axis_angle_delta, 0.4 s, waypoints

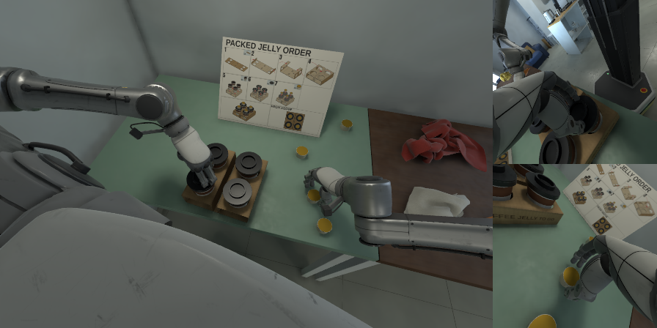R 477 -17 38, -1 0 -100, 71 70 -1, 53, tips 13 16 134, 26 85 135, 7 86 135, -11 44 71. L 328 305 119, 0 0 -100, 26 96 0, 44, tips 14 -20 134, 26 -80 135, 7 -80 135, -11 -46 60. Base. Head 28 57. Camera 116 35 668, 48 26 -84, 47 -88 0

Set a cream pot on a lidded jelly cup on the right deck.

right position: 0.0 0.0 -1.2; rotation: 0.21 -0.78 0.59 0.2; gripper: 2.2; thumb: 0.2 1.1 0.0; index: 0.0 -1.2 0.0; middle: 0.0 -1.2 0.0; ring: 0.0 0.0 -0.1
left position: -0.1 0.0 -1.4; rotation: 0.98 -0.15 0.15 0.1; gripper: 2.8; thumb: -0.4 -1.2 -0.2; index: 0.0 0.5 -0.1; middle: 0.0 0.6 -0.2; ring: 0.0 0.1 0.0
base: 0.0 0.0 0.0
